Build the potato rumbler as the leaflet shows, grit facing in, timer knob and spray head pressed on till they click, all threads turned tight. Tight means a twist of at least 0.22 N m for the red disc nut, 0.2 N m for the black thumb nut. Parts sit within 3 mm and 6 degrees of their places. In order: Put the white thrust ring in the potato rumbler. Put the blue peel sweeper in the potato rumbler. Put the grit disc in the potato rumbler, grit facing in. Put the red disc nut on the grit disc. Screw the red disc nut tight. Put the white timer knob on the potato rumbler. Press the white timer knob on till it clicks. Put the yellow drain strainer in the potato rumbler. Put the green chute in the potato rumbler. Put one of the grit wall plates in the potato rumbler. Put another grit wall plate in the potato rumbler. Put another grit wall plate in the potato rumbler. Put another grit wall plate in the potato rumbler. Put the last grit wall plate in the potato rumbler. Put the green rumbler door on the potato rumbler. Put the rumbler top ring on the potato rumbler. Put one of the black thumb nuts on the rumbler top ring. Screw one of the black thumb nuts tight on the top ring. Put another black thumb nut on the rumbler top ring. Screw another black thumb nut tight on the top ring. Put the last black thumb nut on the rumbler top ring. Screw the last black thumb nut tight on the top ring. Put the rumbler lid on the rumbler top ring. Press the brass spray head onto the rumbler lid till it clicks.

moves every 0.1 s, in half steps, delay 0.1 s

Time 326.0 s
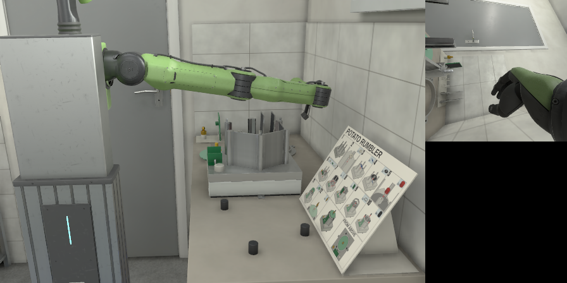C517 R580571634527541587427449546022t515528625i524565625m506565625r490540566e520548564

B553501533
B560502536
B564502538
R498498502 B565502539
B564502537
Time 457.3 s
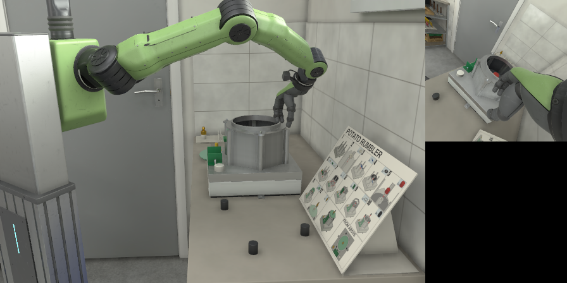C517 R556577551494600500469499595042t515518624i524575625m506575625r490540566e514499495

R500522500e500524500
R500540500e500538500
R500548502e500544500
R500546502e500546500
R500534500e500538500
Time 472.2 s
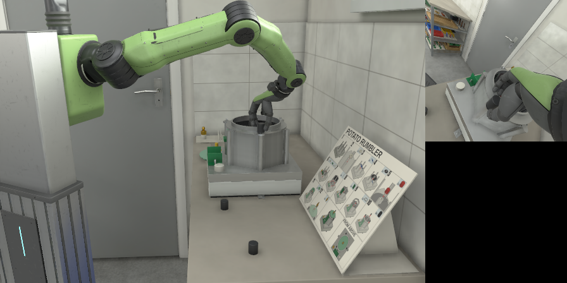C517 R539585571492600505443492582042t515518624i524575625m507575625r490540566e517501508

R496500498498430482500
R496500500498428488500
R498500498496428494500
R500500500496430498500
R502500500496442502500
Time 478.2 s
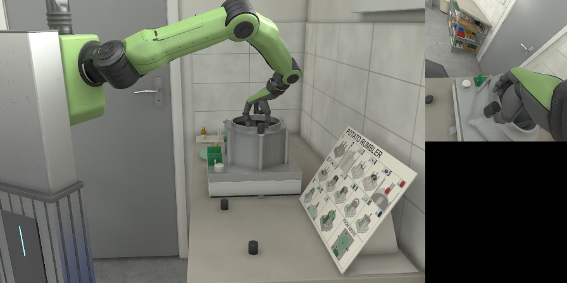C517 R534585573497600505426495567052t501508623i524575625m507575625r490540566e516498514

R489500542498512486500t516509502
R509500538498514484500t512518501
R522498518t505526500
R526496496500502498500t499531499
R514498474500494508500t497532498
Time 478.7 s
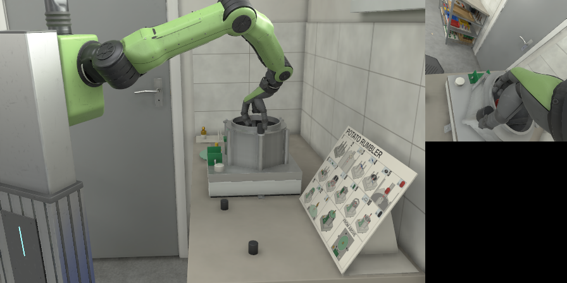C517 R537585579507600503432503573059t523501624i524575625m507575625r490540566e515496517

R496500464502488514500t497529497
R474500468500488518500t498524496
R458498483500490516500t502521496
R462498495
R478498502500498504500
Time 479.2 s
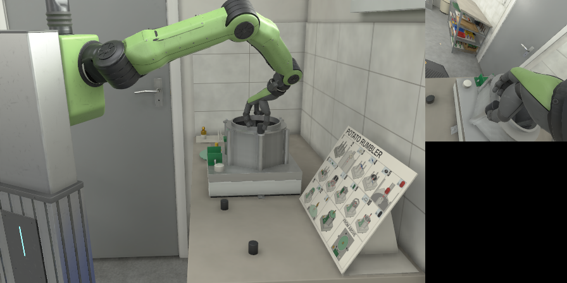C517 R534585572496600504426494567039t518521624i524575625m507575625r490540566e516498513

Rt499506499
R502500500t498492502
R504500496t498485503
R502500498500500500500t497482504
R498500510500502496500t496483503
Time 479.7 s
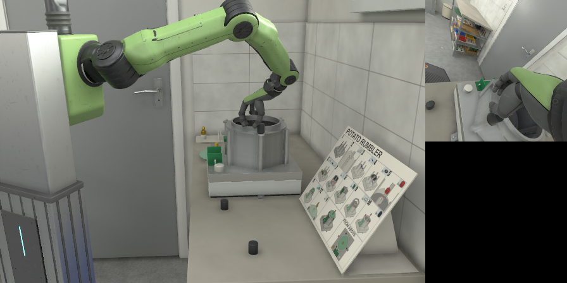C517 R532585573495600504426493567033t517527623i524575625m507575625r490540566e516498513

R488502528500506492500t497488501
R495502540498510486500t496491500
R513502542498514482500t493496500
R530500530500512484500t489502500
R544496507t487504500
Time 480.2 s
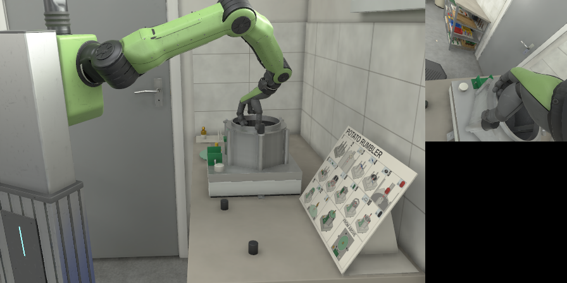C517 R532585579504600503432501573051t530509624i524575625m507575625r490540566e514495517

R544496485502496500500t481506500
R532500468502488508500t476503500
R506500468502484514500t474503500
R472498478500482516500t477508497
R458496501t487507497
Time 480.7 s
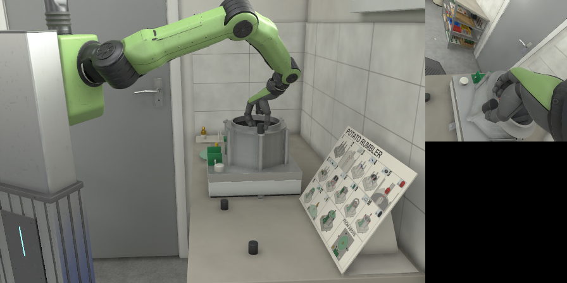C517 R537586574499600505428496570047t511513624i524575625m507575625r490540566e516498514

R462498523498500498500t494510498
R481498538498508488500t501517499
R501498544498512484500t504524500
R512496534498510486500t507529499
R524492510t513528499
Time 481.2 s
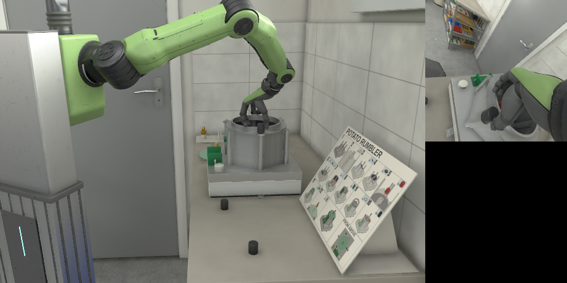C517 R534586578503600504430500572055t499505622i525574625m507575625r490540566e515495516

R530494488500500500500t517521499i496504501
R516502468502494510500t515510500
R491506462502490516500t511502501i500501500
R468502470500490516500t513493503
R456504489t517487505i500499500
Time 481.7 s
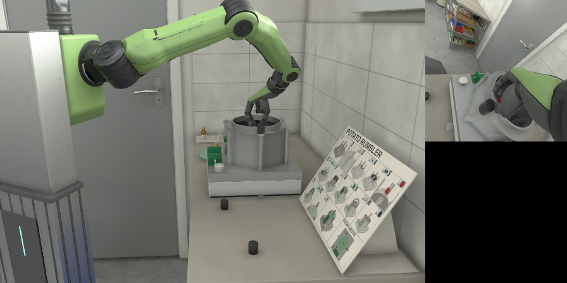C517 R537584575500600504427497568022t503539619i524576625m507575625r490540566e516497515

R458506509500504502500t521485505
R482508522500512490500t523479505
R514506532500516484500t509484502
R530502528498512486500t497491501
R538498505t492491501
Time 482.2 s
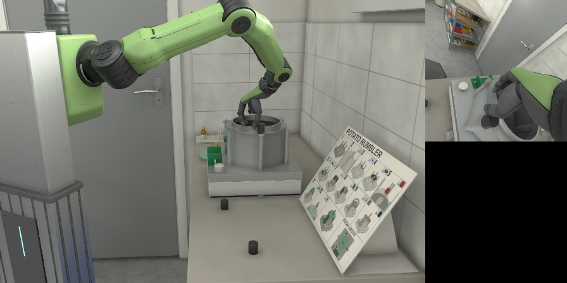C517 R533585579505600503431501573037t533523623i524575626m507575625r490540566e514495517

R538498481502498500500t485490502
R527502460504490510500t483484503
R509506458504486516500t480477503
R490508470502486516500t478472503
R476508496t479477500
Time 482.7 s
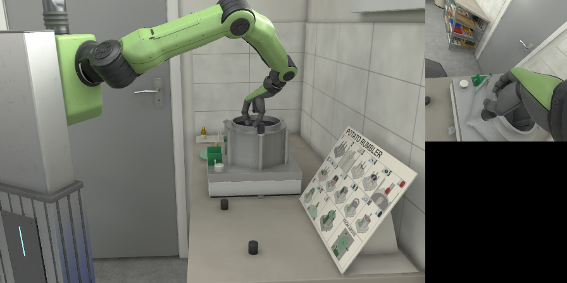C517 R535584574499600504428497570040t525520624i524575626m507575625r490540566e516498514

R470502524500500498500t481490498
R483496538500508488500t496505500
R507496538500512482500t497515500
R526496530500510484500t496524500
R534494514t492528499
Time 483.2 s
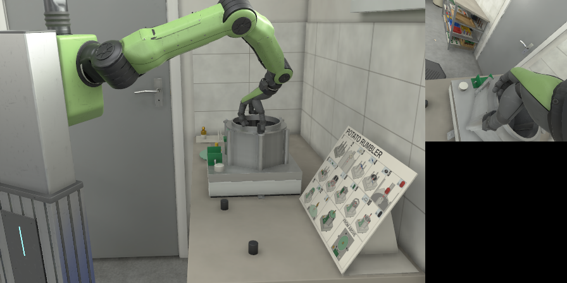C517 R533586577503600504431499572064t518496624i524575626m507575625r490540566e515496516

R532492494500496498500t490532498
R520496478500490508500t492532497
R502498474502488512500t497528496i495491499
R482500478500490514500t502522496
R466496482500492514500t506518497i500499500
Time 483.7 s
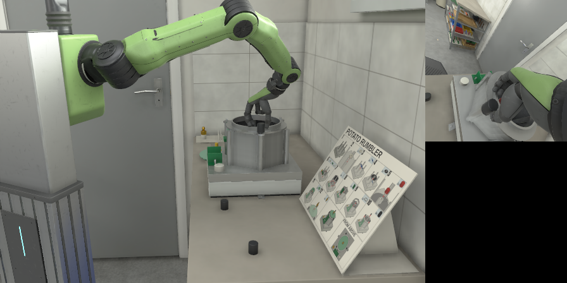C517 R537585574499600505427496569040t504520623i524575625m507575625r490540566e516498514

R454494481498488516500t512516498i500501500
R478496480498492512500t517518499
R528500484498504496500t519523498
R556502519500516478500t510513498
R541508565496524466500t502492502
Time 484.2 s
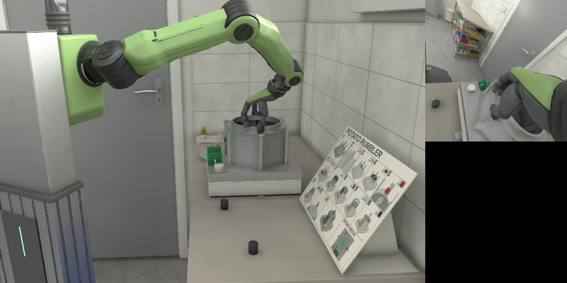C517 R535585569494600504425493566027t516533621i524575625m507575625r490540566e516500513

R509506568496518474500t494488503
R480498528500502496500t489492501
R468496486504490514500t494495501i500503501
R465498462504484522500t497497500
R461500457502484522500t503500500
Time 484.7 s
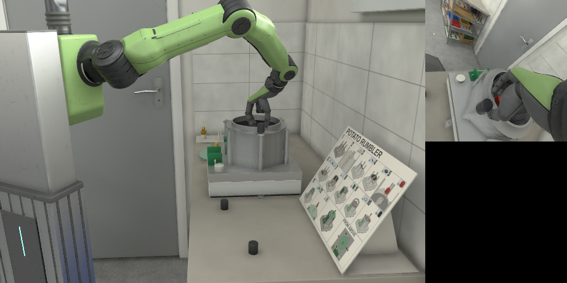C517 R538585578505600503430501572042t510518624i524575625m507575625r490540566e515497516

R456498463500484522500t509502501
R484498476498492512500t510507501
R542500487498506494500t505505500
R566504491500512488500t501502500
R542502493500506492500
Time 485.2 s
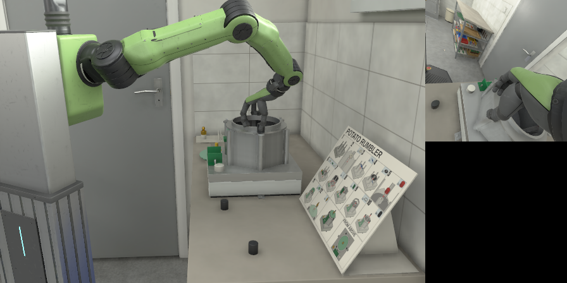C517 R538585569496600504426494567042t516518625i524576626m507575625r490540566e517500513

hold
R500498502500500498500
hold
R500504526498506490500m499498500
R501508568496518476500
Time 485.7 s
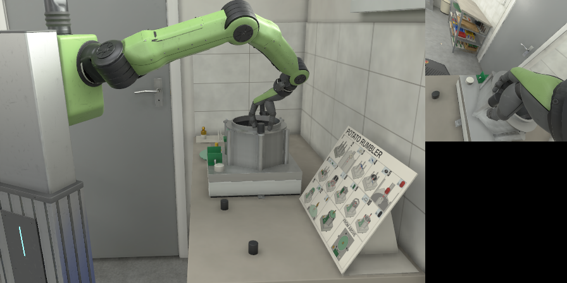C517 R541585569498600504427496568043t516519625i524575626m507576626r490540566e516500514

R491502570498516478500
R478496524502502498500
R476496482504490516500i499507501
R471502462502484522500
R463500458502484522500
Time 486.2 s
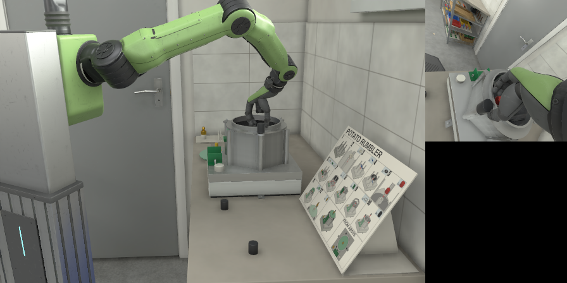C517 R538585576503600504429499571044t510516625i523575626m506575626r490540566e515497515

R454498465500486522500t508505500
R482496476t507508500i500499500
R544500487498504494500
R562506495500498484500t499500500
R530506508500474482500
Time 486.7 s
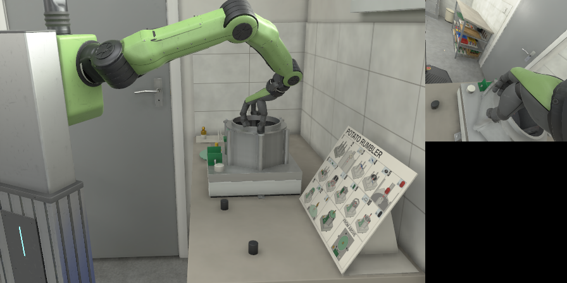C517 R535585570494600504425493566041t517520625i523575626m506575626r490540566e516500513

R496502514498458486500
R488498512498458490500
R494498502498454496500
R502500496496442498500
R504502498496440502500
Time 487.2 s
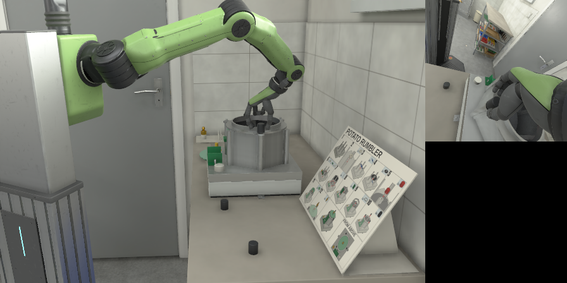C517 R539585571504600503408502539041t515519625i523575626m506575626r490540566e515499525

R500500502496450504500
R498500502498468504500t500505500i500494500m501494500
R500500500500486502500
R500500498500496500500t500505500i500494500m500494500
Rt500505500i500494500m500494500
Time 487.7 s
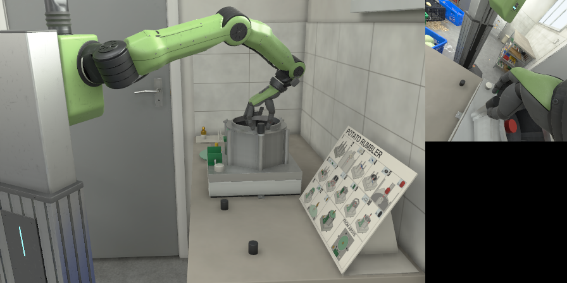C517 R539585571501600502400501503032t515523625i523570626m507570626r490540566e513503537

Rt500505500i500494500m500494500
Rt500505500i500494500m500494500
Rt499500500i500494500m500494500
Ri500494499m500497499
Ri500493499m500499499
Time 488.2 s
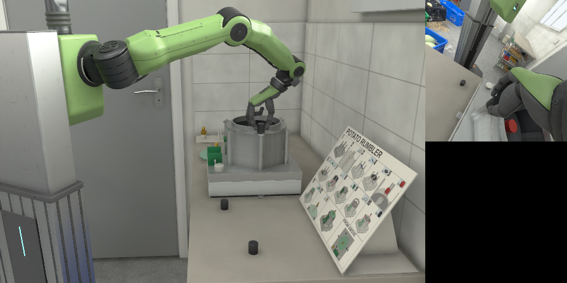C517 R539585571501600502400501503022t516525625i523562626m507563626r490540566e513503537

Ri500494500
Rt500505499i501500500m500498499
Rt502527492i498491496m499487495r500500499
Rt505547478i496480490m498478489r500500497
Rt508556464i494472484m498471482
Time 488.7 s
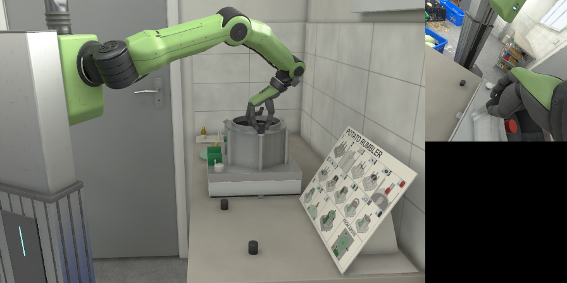C517 R539585571501600502400501503019t516526625i524557625m506562625r490540566e513503537

R498500500500510498500i493474485r500500497
R498498500500526496500t509556463i491478487m493468481r500500497
R496498500502548496500i493475486m497468481
R498498502504570498500r500500497
R500498502504582504500
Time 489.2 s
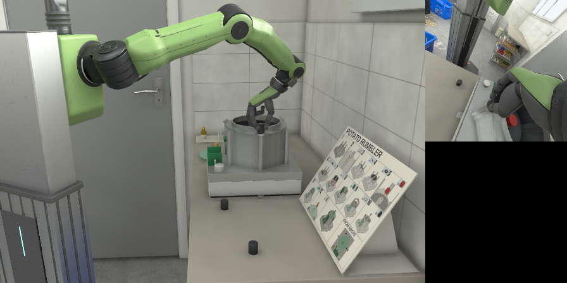C517 R539585570503600502404502527014t515529624i524554624m506562625r490540561e515499526

R502498504504586512500i494474485r500501497
R504500504502576516500
R504498504502560516500
R504500504500538512500t509553464i494473484m498467479r500501499
R504500504500518506500
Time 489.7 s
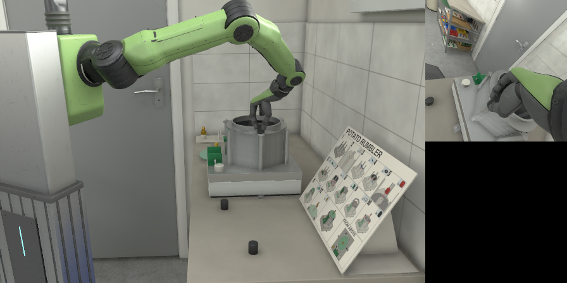C517 R539585571494600505440493580014t516530624i524556625m506563626r490541557e517501509

hold
Rt507553465r500501499
hold
Rt502531487i496485493m499482491
Rt499500500i500499500m500499500r500499501
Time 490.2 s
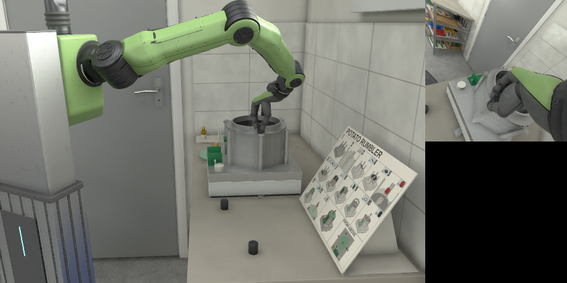C517 R539585571493600505444492583014t518530624i524556625m506562626r490543556e517501508

Rt500499500i500501500m500501500
Rt499498500i501502500m501503500
Rt499498499i500503499m501504499
Rt498495499i500509499m501508499r500499502
Rt497488499i500518499m501512499r500499505
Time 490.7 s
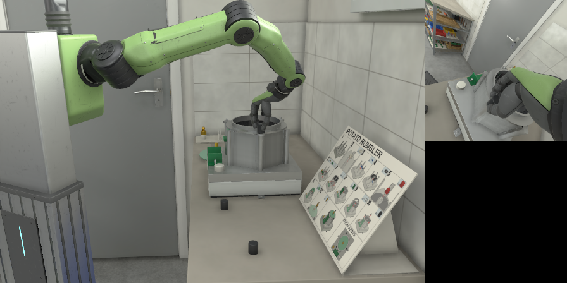C517 R539585572493600505444492583021t519526624i525560625m505565626r490542557e517501508

Rt497491500i499516500m500509500r500499506
Rt498495501i499508501r500499506
Rt499500501
R498500498500488496500r500500503
R498500498500466488500i500499500
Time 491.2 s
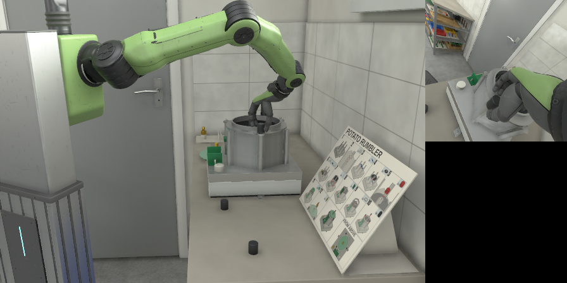C517 R539585571493600505443492582044t515517624i524576626m506576625r490540565e517501509

R494498504500462486500t500501500
R486498514500478492500
R476498512500492500500
R466498502500494506500m500499500
R462498507t500503500
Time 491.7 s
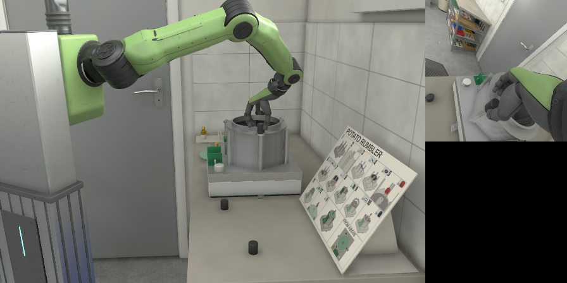C517 R537585573499600504428497569045t515516625i524576626m506576625r490540566e516498514

R466500526500502498500t500506500
R485500540500510488500t499508500
R509500542500514482500t495510499
R532498528500512484500t491509499
R546496505t487504499
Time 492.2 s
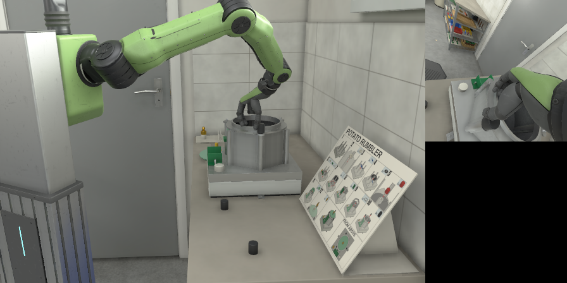C517 R532585579505600503431501573037t525523624i524576626m506575625r490540566e514495517

R542500477500498502500t486495500
R519506456502490512500t491489501
R493506452502486518500t497485502
R470502466500488518500t504485502
R458500495t510491502
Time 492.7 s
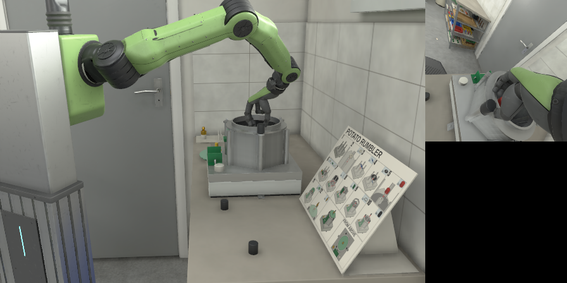C517 R537585574499600504427496568042t502518623i524576626m506575625r490540566e516498514

R462500525500502498500t513499502
R479500540500510488500t512507501
R503502542498514484500t508516501
R522500528498512486500t500523500
R536498508500504492500t495527500
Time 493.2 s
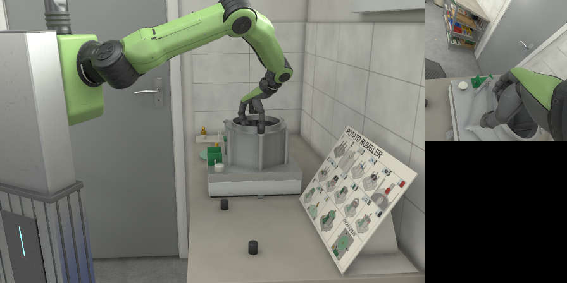C517 R533585578505600503432501573062t528498624i524576626m506575625r490540566e514495517

R532498486502496500500t488529499
R516500470502488510500t482529498
R490500468502486516500t484526497
R468498478500486516500t488523496
R458498501t493520496
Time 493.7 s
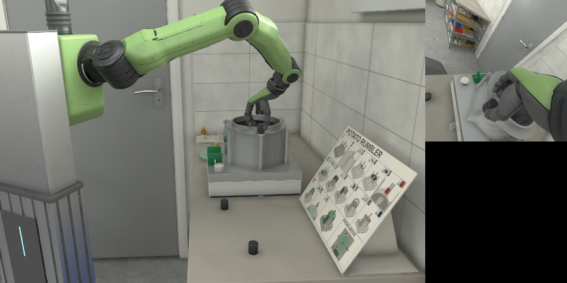C517 R537585573499600505428496569044t514516624i524576626m506575625r490540566e516498514

R460500527500502498500t497521496
R477500544500510488500t497523495
R509500548498514482500t492517496
R530500528498510486500t498497501
R540498497t503485504
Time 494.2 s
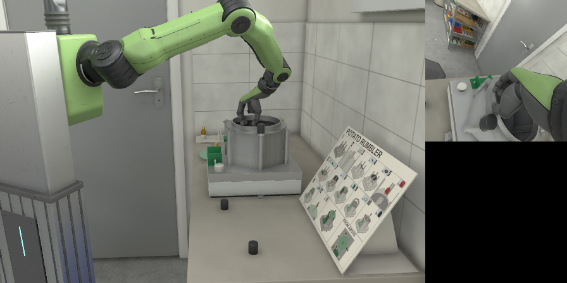C517 R533585581506600503431502572023t511537620i524576626m506575625r490540566e514495518

R532498470502498504500t504483504
R511500458502492512500t503488502
R487504460500488516500t506487502
R466502470500488516500t510490501
R458500495t511496501
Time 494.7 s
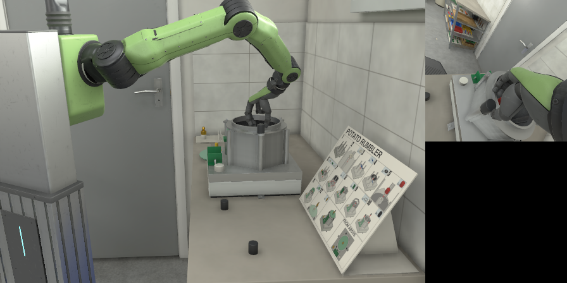C517 R538585575501600504428498570043t507518624i524576626m506575625r490540566e516498515

R462500525500502498500t508502500
R483500542500508488500
R511500542498514484500t500505500
R532500526500512486500t495506500
R544496503t489506500
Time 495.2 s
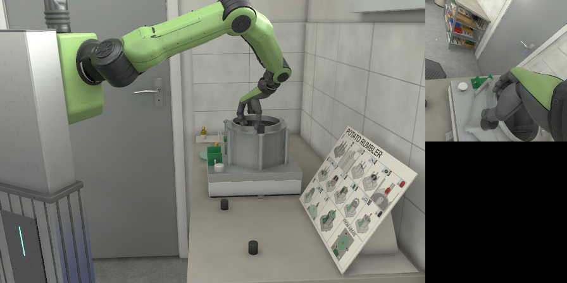C517 R532585579505600503432501573045t531515624i524575626m506575625r490540566e514495517

R542496483502496500500t484501500
R528500466502488510500t481493501
R507504462502486514500t476485502
R488502472502486514500t476479503
R478504494t478477502
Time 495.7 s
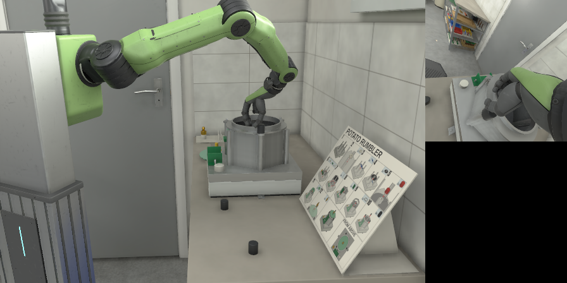C517 R535584575500600504429497570027t528533621i524576626m506575625r490540566e516498514

R478504522500500498500t479482500
R491502540500508488500t483490499
R513500542500512480500t483499498
R536498530500510484500t481508498
R548496509500502490500t477514498
